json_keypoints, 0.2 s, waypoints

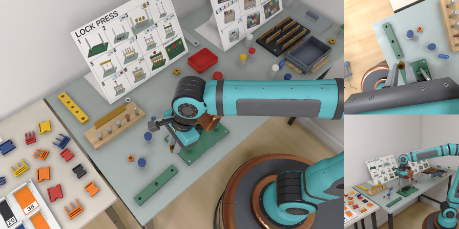R 488 178 149, 10 18 -98, 88 -47 0, 19. Camera 304 525 949, 26 -47 -84, -88 -48 0
{"arm": {"points": [475.7, 156.2, 265.9, 471.0, 187.5, 148.5, 505.1, 169.2, 148.6]}}

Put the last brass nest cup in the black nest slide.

{"arm": {"points": [454.7, 112.6, 284.0, 467.8, 136.3, 166.7, 480.8, 120.6, 166.7]}}
